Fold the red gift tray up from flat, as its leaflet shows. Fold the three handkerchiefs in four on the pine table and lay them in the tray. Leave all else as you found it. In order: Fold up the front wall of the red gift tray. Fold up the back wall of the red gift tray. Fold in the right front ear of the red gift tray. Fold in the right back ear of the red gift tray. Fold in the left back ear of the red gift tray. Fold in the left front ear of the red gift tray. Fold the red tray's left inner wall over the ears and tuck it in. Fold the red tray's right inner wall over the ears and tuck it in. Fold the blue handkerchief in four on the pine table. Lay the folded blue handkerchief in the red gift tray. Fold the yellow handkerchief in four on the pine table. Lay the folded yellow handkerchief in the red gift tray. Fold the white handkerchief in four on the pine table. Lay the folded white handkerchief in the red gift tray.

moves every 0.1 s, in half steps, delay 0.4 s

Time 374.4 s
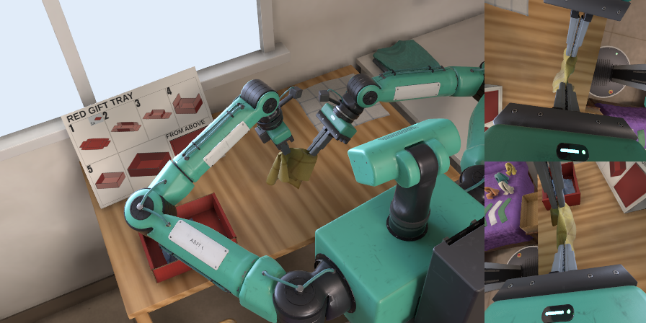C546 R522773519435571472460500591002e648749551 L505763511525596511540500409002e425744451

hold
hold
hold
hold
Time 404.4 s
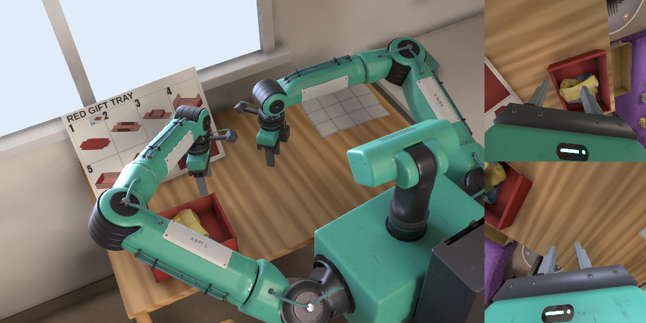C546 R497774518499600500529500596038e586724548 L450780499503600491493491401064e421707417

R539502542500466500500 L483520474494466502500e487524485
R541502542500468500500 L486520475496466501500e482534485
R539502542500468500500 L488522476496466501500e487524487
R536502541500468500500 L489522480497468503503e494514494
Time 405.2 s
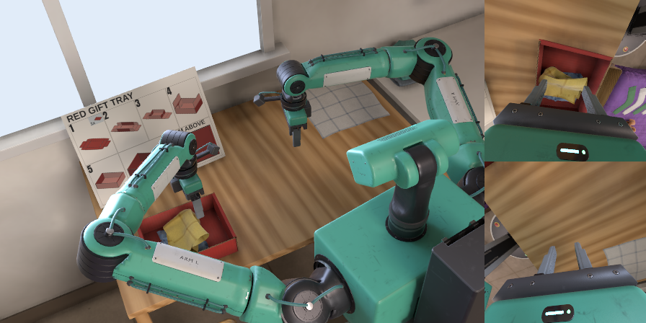C546 R513775536500600500479500598038e604729553 L442789488505599490544489411072e414716406

R509498508503494501500 L504514499e496514506
R505498503500498500500 Le497508505
L502498499
hold
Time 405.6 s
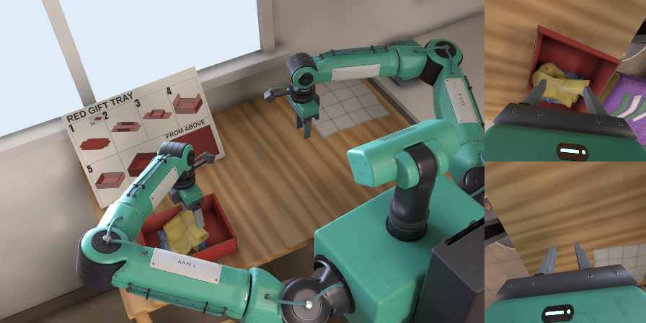C546 R519776544500600499462501592038e611732554 L440797486505599488552487416075e412721405

hold
R501498497
hold
R501498497
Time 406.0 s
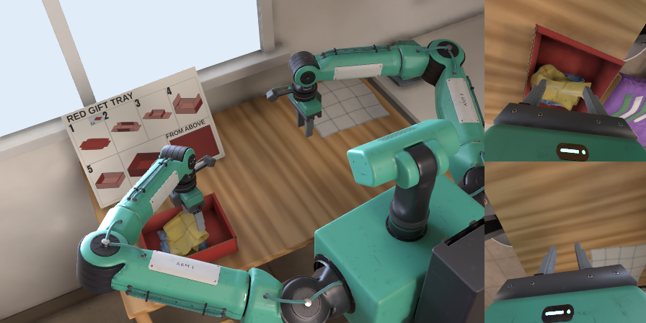C546 R520776545500600500459500591038e612732554 L440799486505599488552487416075e411723405

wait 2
L502500499501500502490
L501504502
L501508504500498500500
L501510504
L503508503
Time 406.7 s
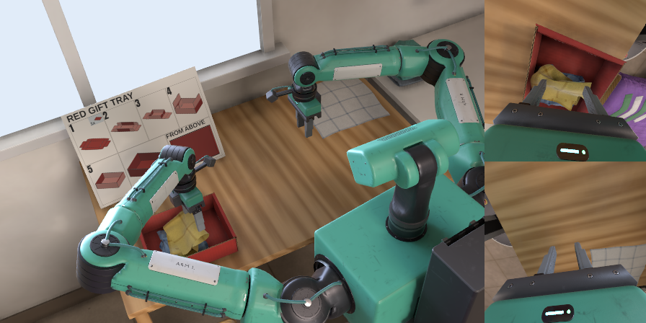C546 R520776545500600500459500591038e612732554 L440799486505599488552488416075e411723405

L506508500
L506508500
L507508502
L507508502
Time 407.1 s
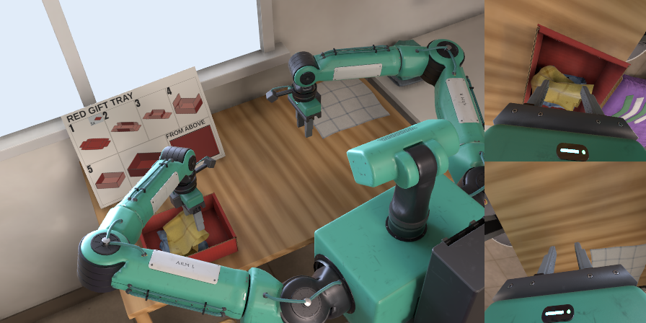C546 R520776545500600500459500591038e612732554 L440801487505599488553488416065e411724406

L506508500
L504508501
L505508503
L507508502
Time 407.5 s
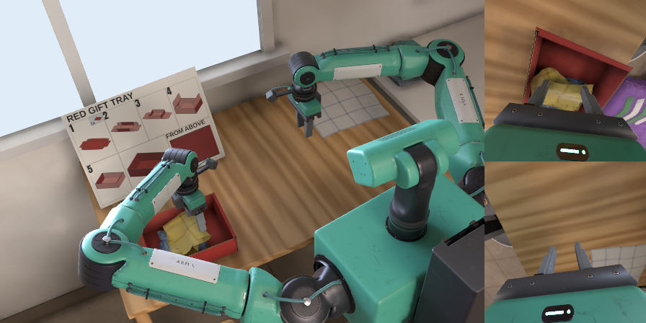C546 R520776545500600500459500591038e612732554 L441803487505599488553488416065e411725408

L506508500
L506508500
L507508502e501500510
L505508503e501500510
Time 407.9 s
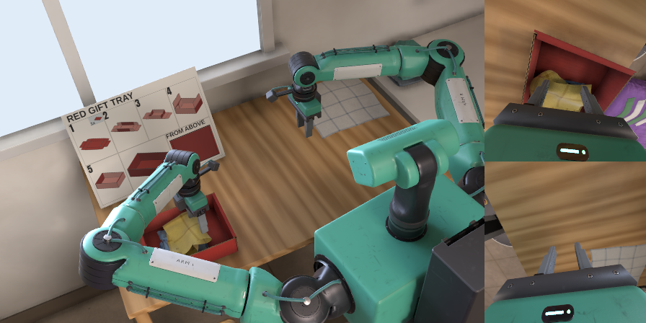C546 R520776545500600500459500591038e612732554 L442805488505599488553488416065e411726409

L505508503e501502510
L506508500e501504508
L506508500e501502508
L507508502
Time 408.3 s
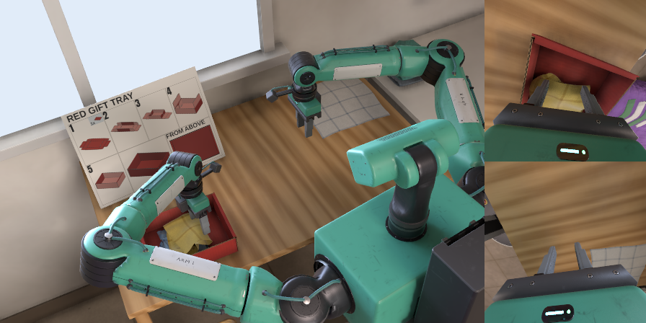C546 R520776545500600500459500591038e612732554 L443808488505599489553488416065e411726410

L505508503
L504508501
L504506501
hold
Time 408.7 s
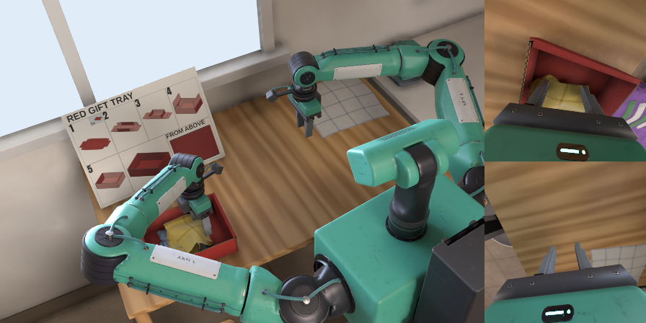C546 R520776545500600500459500591038e612732554 L444810489505599489553488416065e411726412

hold
hold
hold
hold
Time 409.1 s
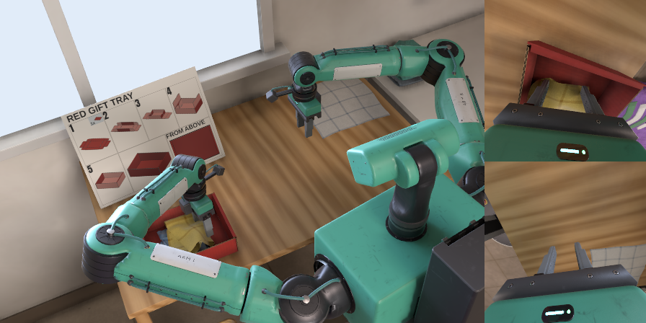C546 R520776545500600500459500591038e612732554 L445812489505599488553488416065e411727413

hold
L497498497502500499500
L492496494
L487492492
L484490490
L484486490
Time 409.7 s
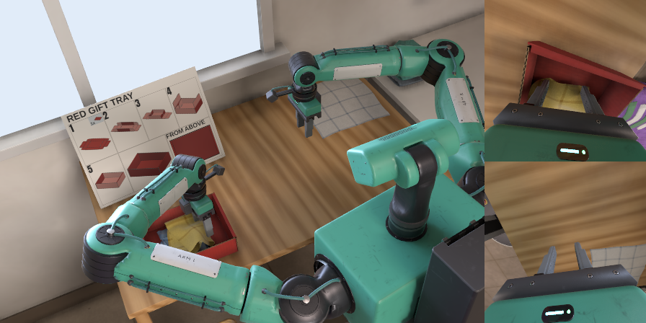C546 R520776545500600500459500591038e612732554 L445812489505599489553488416065e411727413

L486482490
L491480490
L494476494
L496468495e504484494
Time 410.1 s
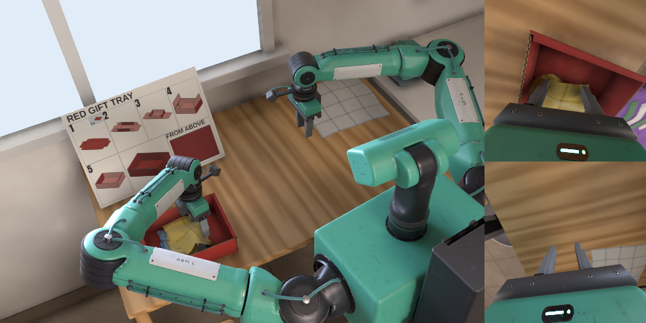C546 R520776545500600500459500591038e612732554 L442811488505599489553488416065e410728410

L501462497
L506454500
L509448503
L515446508
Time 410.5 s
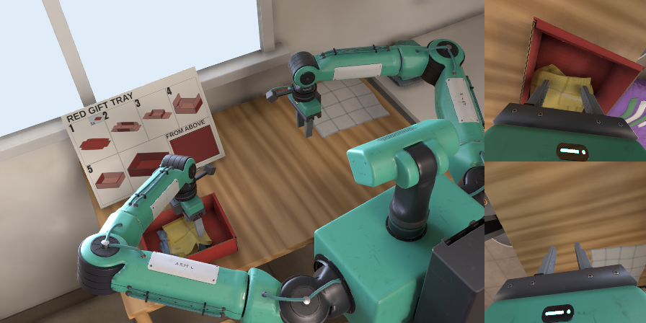C546 R520776545500600500459500591038e612732554 L439806486505599490553488416065e410727406

L518448511
L518458511
L516472510e509480516
L510488505e506488513
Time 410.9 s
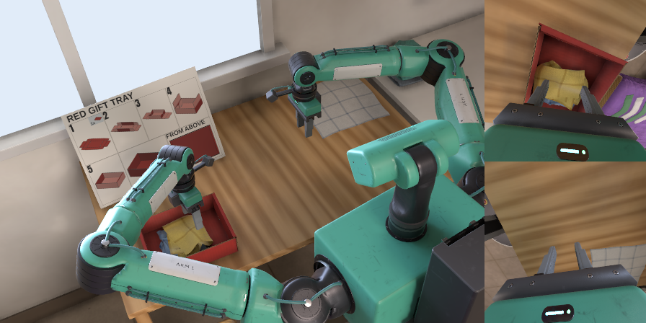C546 R520776545500600500459500591038e612732554 L440797486505599489553488416065e411723405

hold
hold
hold
R502500506 L509496508503500501497
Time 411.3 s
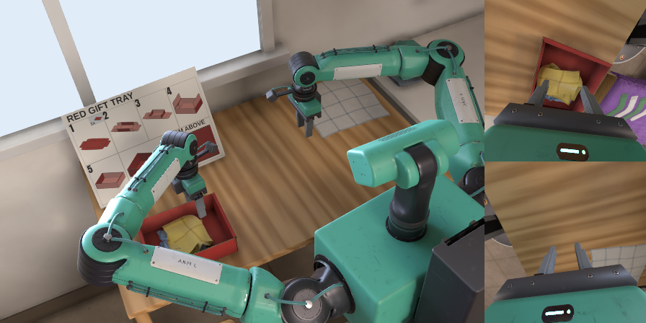C546 R520776545500600500459500591038e612732554 L443789489505599489553488416065e413719407

R500502515500498500500 L518494517
R499506523500496500500 L530494528505500503500
R500508532500494500500 L537494536508498504492
R498512540500494500500 L545494549508498504500e518484551
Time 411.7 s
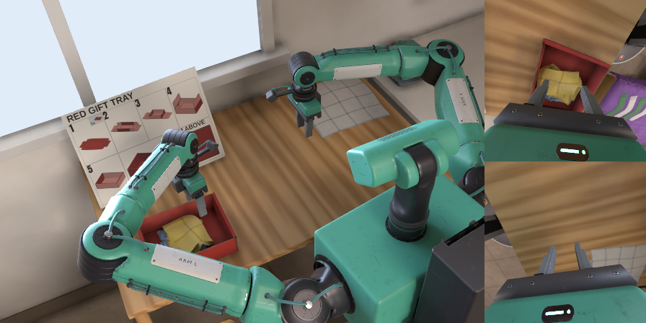C546 R520776545500600500459500591038e612732554 L443788489505599489553488416065e413718407

R498514547500494500500 L550494557509498503496e524482562
R497514549501492502500 L548496564510498505500e527484565
R497512549503492501500 L541498569509498503497
R497514549502492499500 L538500572505496503500
